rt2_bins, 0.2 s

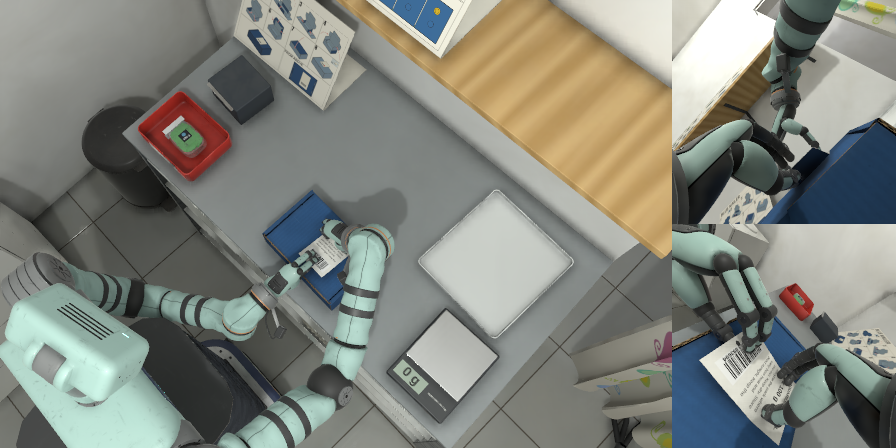R 567 -20 84, 0 0 -100, 1 100 0, 36, tips 12 15 104, 17 63 105, 3 63 105. L 496 -21 97, 85 1 -53, -53 0 -85, 11, tips 12 -28 104, 17 -51 105, 4 -51 104. Base. Camera 305 -369 1511, 19 25 -95, 73 -68 -3

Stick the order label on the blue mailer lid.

0 117 127 128 128 128 128 141 128 128 128 128 128 128 128 128 128 128 128 128 128 128 128 158 128 133 128 128 127 128 128 127 128 128 128 128
